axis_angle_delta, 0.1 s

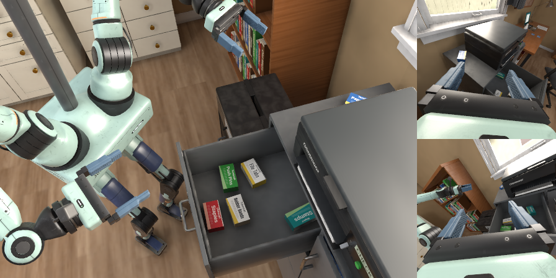R 319 -169 1078, 34 94 -8, 87 -34 -36, 94. L 350 312 1079, 92 -15 -37, -17 -98 -3, 94. Camera 695 -350 1682, -37 45 -81, 85 52 -11

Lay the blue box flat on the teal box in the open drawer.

right position: 0.0 0.0 0.0
left position: 6.7 2.8 -0.1; rotation: 0.02 0.92 0.38 5.3
